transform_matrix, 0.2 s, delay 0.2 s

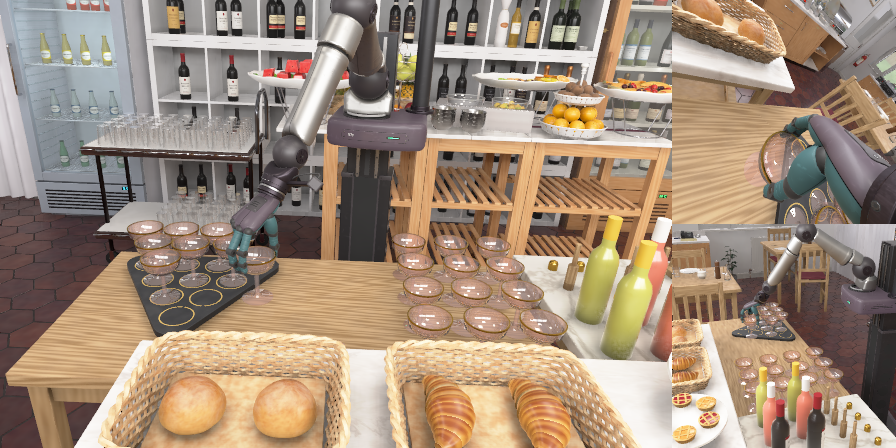R 635 -155 155, 0 0 -100, 86 -52 0, 75, tips 15 0 125, 24 89 125, 6 91 125, -10 43 56, -22 42 51. Base. Camera 1530 151 639, -91 -14 -39, -17 98 4
matrix: 0.515 0.857 0.003 0.635 0.857 -0.515 0.004 -0.155 0.005 0.000 -1.000 0.155; gripper: 0.075; thumb: 0.015 0.000 0.125; index: 0.024 0.089 0.125; middle: 0.006 0.091 0.125; ring: -0.010 0.043 0.056; little: -0.022 0.042 0.051
base: 0.000 0.000 0.000

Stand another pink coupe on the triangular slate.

matrix: 0.684 0.730 0.000 0.609 0.730 -0.684 -0.005 -0.254 -0.004 0.004 -1.000 0.150; gripper: 0.060; thumb: 0.015 0.019 0.125; index: 0.023 0.078 0.125; middle: 0.006 0.079 0.124; ring: -0.011 0.043 0.056; little: -0.021 0.042 0.051
